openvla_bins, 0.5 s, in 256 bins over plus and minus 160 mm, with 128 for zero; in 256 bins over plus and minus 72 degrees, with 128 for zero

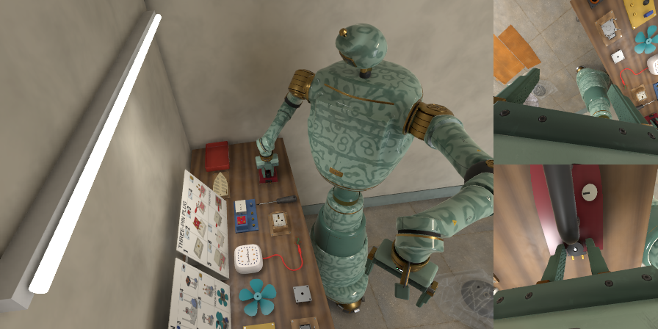R 113 52 1593, 11 72 69, 99 -16 1, 33. L 346 283 707, 11 73 68, -74 -40 54, 110. Base. Camera 2037, -11 -73 -68

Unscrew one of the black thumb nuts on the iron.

129 128 128 137 189 187 76 128 128 128 128 128 128 255 128 128 128
